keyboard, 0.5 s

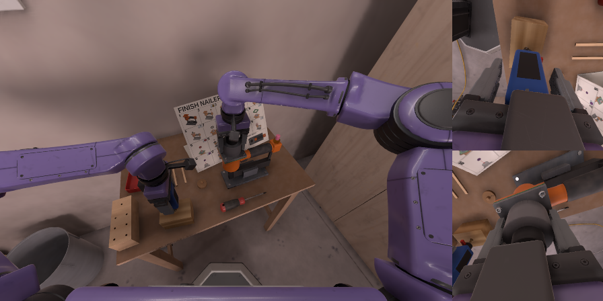R 19 406 372, 0 100 0, 98 0 20, 65. L -174 461 210, 0 100 0, -17 0 98, 76. Base. Head 0 49. Camera 623, 0 76 66, 100 0 0

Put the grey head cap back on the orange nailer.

R> f1 z19 L> x40
